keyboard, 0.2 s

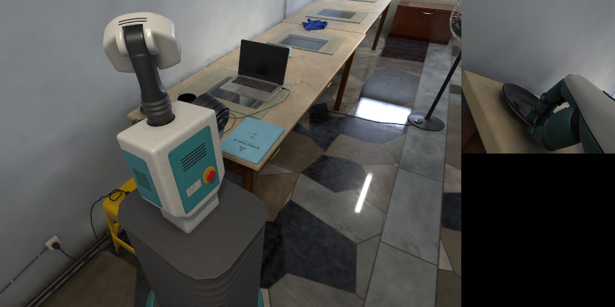R -423 773 1251, -20 76 62, -23 -65 72, 0, tips 13 34 124, 22 48 124, 6 48 121, -10 43 56, -22 42 51. Base. Camera 1579, -1 65 76, 100 2 0

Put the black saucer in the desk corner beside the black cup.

> thumb -6 -32 14 index 3 10 5 middle 2 16 13
